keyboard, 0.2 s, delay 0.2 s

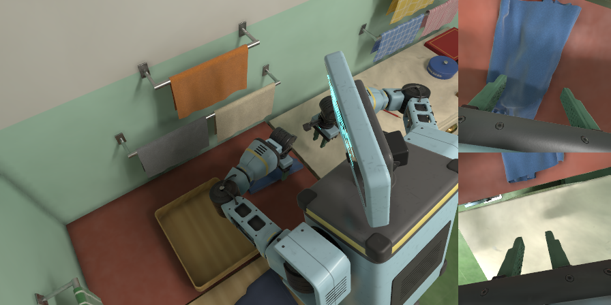R 346 1124 799, -1 100 -1, -53 0 85, 35. L 162 1167 691, 1 100 -1, 54 -1 -84, 86. Base. Camera 1220, -3 83 55, 100 3 0

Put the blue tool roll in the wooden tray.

L> f10
